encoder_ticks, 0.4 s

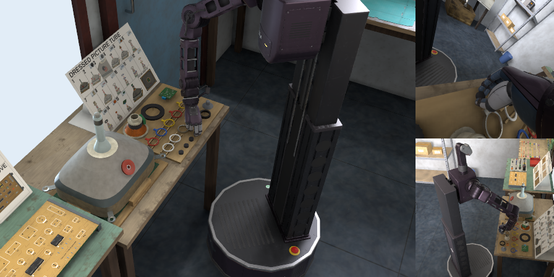R joints 53 33 -138 70 -153 -17 -164, 299 -152 722, 0 0 -100, 0 100 0, 13, tips 13 25 105, 19 51 105, 5 51 105, -8 35 47, -18 35 43. Torso joints 819. Base. Camera 621 1231 2067, -19 -69 -70, -97 23 3
2648,2428,482,2847,305,1851,186,13,13,25,105,19,51,105,5,51,105,-8,35,47,-18,35,43,819,0,0,2048

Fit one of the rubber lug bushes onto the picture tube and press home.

2658,2436,481,2866,304,1860,186,0,13,37,101,19,46,104,5,43,102,-9,36,47,-18,35,43,819,0,0,2048
